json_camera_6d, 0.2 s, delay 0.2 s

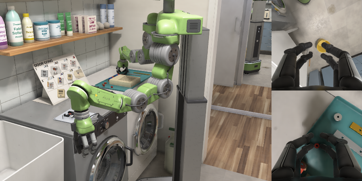R -122 -159 2499, -10 65 75, 98 -6 18, 14, tips 18 -14 146, 18 16 146, -18 16 146, -18 -17 147. L -204 247 1154, 5 96 28, 61 19 -77, 24, tips 18 20 147, 18 -20 147, -18 -20 146, -18 20 146. Base. Camera 1573, 0 -94 -34
{"right": {"position": [-0.122, -0.159, 2.499], "rotation": [-0.165, -0.759, 0.630, 0.981, -0.062, 0.183], "gripper": 0.014, "thumb": [0.018, -0.014, 0.146], "index": [0.018, 0.016, 0.146], "middle": [-0.018, 0.016, 0.146], "ring": [-0.018, -0.017, 0.147]}, "left": {"position": [-0.204, 0.247, 1.154], "rotation": [0.789, -0.210, 0.577, 0.612, 0.191, -0.768], "gripper": 0.024, "thumb": [0.018, 0.020, 0.147], "index": [0.018, -0.020, 0.147], "middle": [-0.018, -0.020, 0.146], "ring": [-0.018, 0.020, 0.146]}, "base": [0.000, 0.000, 0.000]}

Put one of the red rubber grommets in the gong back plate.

{"right": {"position": [-0.121, -0.157, 2.499], "rotation": [-0.166, -0.758, 0.631, 0.981, -0.063, 0.182], "gripper": 0.000, "thumb": [0.018, -0.003, 0.142], "index": [0.018, 0.000, 0.140], "middle": [-0.018, 0.000, 0.140], "ring": [-0.018, 0.000, 0.140]}, "left": {"position": [-0.204, 0.247, 1.155], "rotation": [0.789, -0.211, 0.577, 0.612, 0.192, -0.767], "gripper": 0.023, "thumb": [0.018, 0.020, 0.147], "index": [0.018, -0.020, 0.147], "middle": [-0.018, -0.020, 0.147], "ring": [-0.018, 0.020, 0.147]}, "base": [0.000, 0.000, 0.000]}
